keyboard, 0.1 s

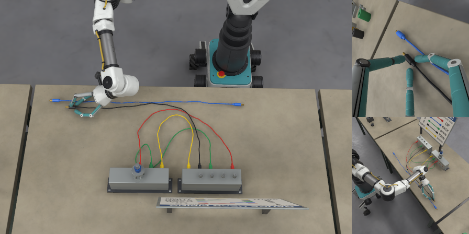R -382 1687 847, -77 64 0, 64 77 0, 23, tips 0 -19 200, 16 8 199, -16 8 199. Base. Camera 1703, 2 90 43, 100 -2 0

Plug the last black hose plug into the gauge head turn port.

> r2 w3 q3 z2 middle 0 1 1
